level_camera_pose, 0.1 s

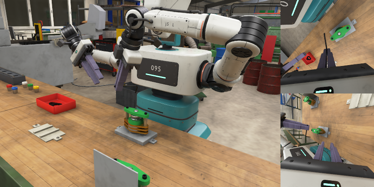R -175 243 914, 56 71 -44, -55 71 44, 26. L -73 230 766, -26 92 31, 33 38 -86, 4. Base. Camera 418, 1 32 95, 100 -2 0
R456561479556571456445571544026 L482557442474592531533538414004 B500500500

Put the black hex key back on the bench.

R459558473556571456444571544026 L481555436467587536540547422000
